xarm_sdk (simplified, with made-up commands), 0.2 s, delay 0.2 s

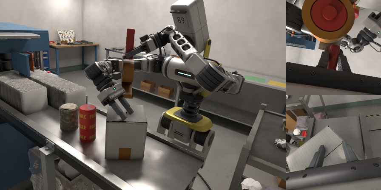R 516 -9 190, -21 71 -67, 96 28 0, 46. L 381 -152 384, 64 -58 -50, 69 72 4, 22. Base. Camera 1035 467 541, -74 -58 -36, -64 76 10
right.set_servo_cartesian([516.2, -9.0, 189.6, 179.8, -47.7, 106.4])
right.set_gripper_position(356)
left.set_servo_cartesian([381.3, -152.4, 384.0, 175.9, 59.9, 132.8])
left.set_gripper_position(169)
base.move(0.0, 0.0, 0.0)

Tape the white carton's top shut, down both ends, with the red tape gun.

right.set_servo_cartesian([517.3, -10.7, 182.8, 180.1, -47.0, 106.1])
left.set_servo_cartesian([382.3, -153.8, 325.8, 173.7, 59.8, 130.9])
left.set_gripper_position(1)
